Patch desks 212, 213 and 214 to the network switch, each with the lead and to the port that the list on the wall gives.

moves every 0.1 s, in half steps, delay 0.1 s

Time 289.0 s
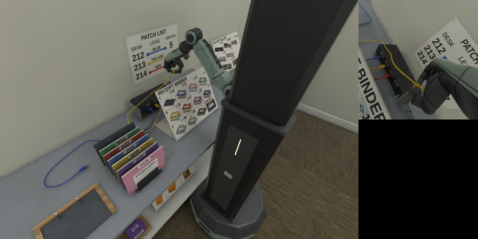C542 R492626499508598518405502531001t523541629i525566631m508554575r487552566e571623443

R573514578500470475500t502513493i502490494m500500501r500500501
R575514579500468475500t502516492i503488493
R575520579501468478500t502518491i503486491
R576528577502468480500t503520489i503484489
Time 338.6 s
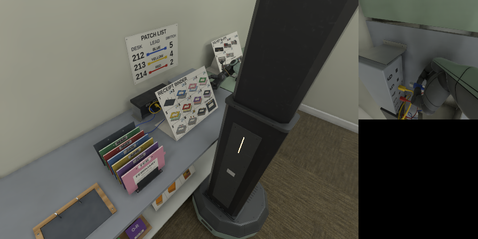C542 R545669537404501471500600504001t524541628i525567631m508555575r486552566e610624464

R483502509502500501500
R466506520503498504500
R461508524504498505500t501510495i501490494r500499500
R465506522t502512494i502488493
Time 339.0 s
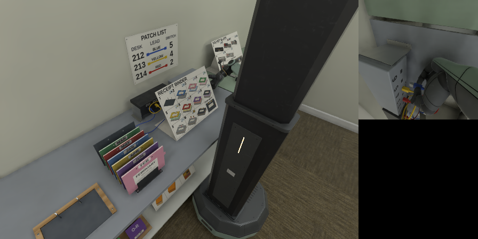C542 R541670540405500470498600506001t524541628i525567631m508555575r486552567e608622467

R481504510502500501500t502514493i503486492
Rt502516492i503484490
R501500498i503485490
Rt502514493i503487492
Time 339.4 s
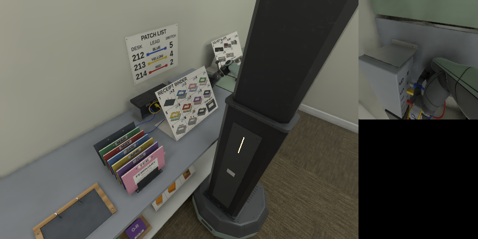C542 R537670542405499469497600507001t524541628i525567631m508555575r486552567e606620471

Rt501509496i502491495m500500499r500501499
hold
Rm500499500r499500500
Rr500500501
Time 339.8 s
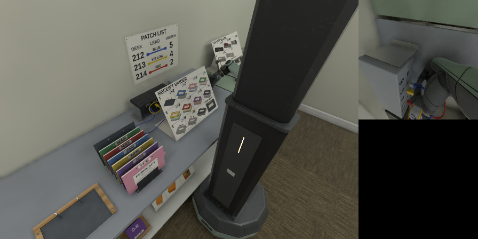C542 R537671542405499469497600507001t523541628i525567631m508555574r486552566e606620471

R500500500502502501500
R498500503504510505500
R497498505507520508500
R495498504510522510500t502510495i502490494
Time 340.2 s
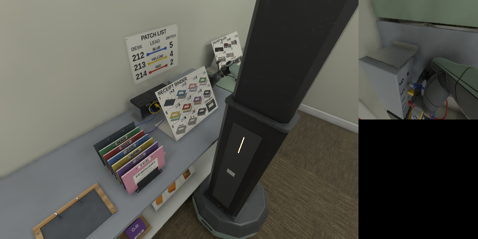C542 R537671543403498475495599510000t523541628i525567631m508554575r486552567e607621468

R495502502512518511500r500499500
R495502502507512508500t502512495i502488493
R495502502t502511495
R495502502t502508497i500491495
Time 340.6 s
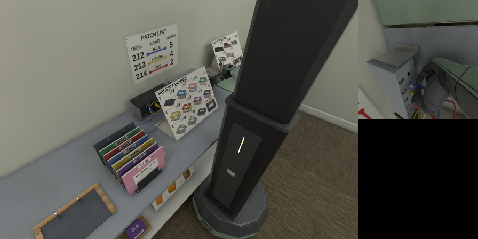C542 R536671544401493485490598517000t523541627i528566631m508554575r486552567e608626460

R495502502t502509496i498490494
R494502499t503511495i499488492
R495504497t503514493i501486491
R497504498498498499500t503514493i503487492
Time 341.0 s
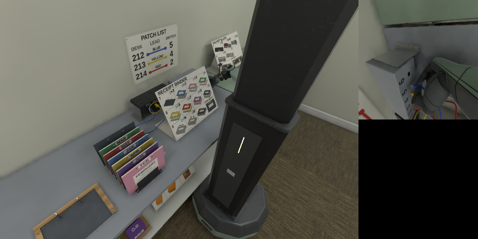C542 R535671544401492486490598517001t523540628i525566631m508554575r486552567e608626460

R498502499497494496500t502509496i501491495m500501500r500501499
R499496502495486488500r500501500
R503494504492480482500
R503494506487478481500t503511495i502490494
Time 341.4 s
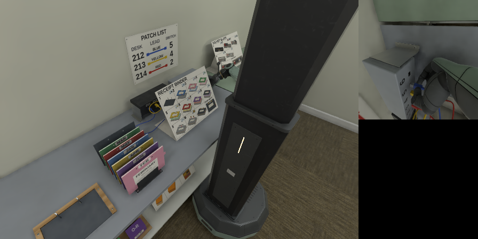C542 R535671543402498479495599513001t523540628i525566631m508555575r486552567e607624463

R502492508482478483500t503513494i503488493r500499500
R502492508480480491500t503516493i503486491
R501494510480484498500t503517492i501483489
R500492509486490501500t504519490i501480486
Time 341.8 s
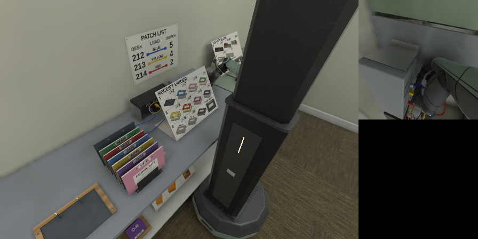C542 R536670544407502464502600499001t523541628i525567631m508555575r486552567e604615477

R498496503501502503500t505520489i505480487
R496498503513512505500
R494500503516514504500
R494500503512510502500
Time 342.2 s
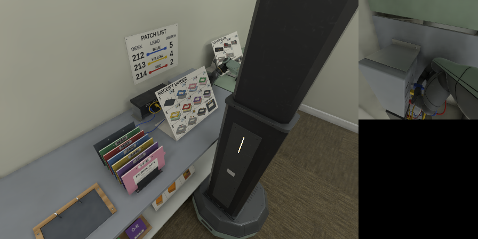C542 R535670544406500467500600501001t523541628i525567631m508555575r486552567e604614479

R495500504506506501500
R497500505
hold
hold
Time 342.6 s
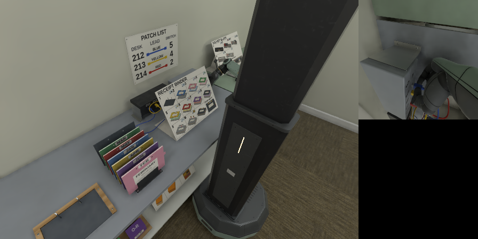C542 R535670545405501470499600505001t523541628i525567631m508555575r486552567e605618474

hold
R495498504
R492498507
R491496509
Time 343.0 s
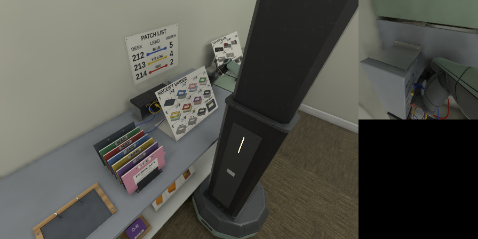C542 R535670545405501470499600505001t523541628i525567631m508555575r486552567e605618474

R489494512
R488494514
R487492515
R489492515
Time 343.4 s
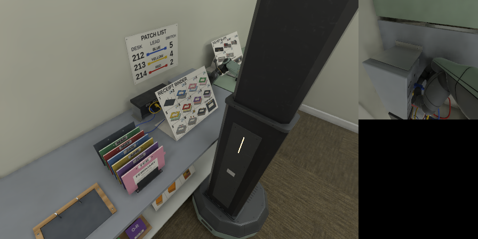C542 R534670546404501471499600505001t523541628i525567631m508555575r486552567e604617475

R494492515
R494490515t502520489i505480486
R494488515
R492490514
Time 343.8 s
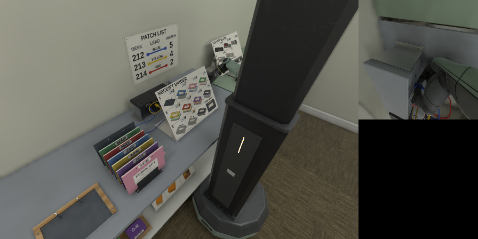C542 R533670546404501470500600504001t523541628i524567631m508555575r486552567e604616476

R490490510
R486492508
R484494507
R484496507
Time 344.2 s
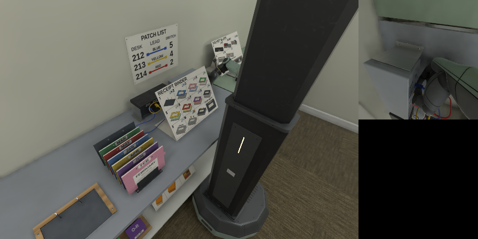C542 R533670546404501471500600504000t522542628i524568631m508555575r486552567e604616476

R484498507
R486498508
R490498510
R493498508
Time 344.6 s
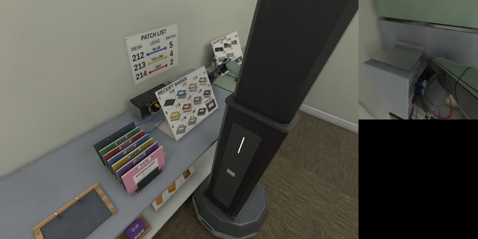C542 R533670546404501471499600504001t522541628i524567631m508555575r486552567e604616476

R496500503
R500502500
R502502497
hold
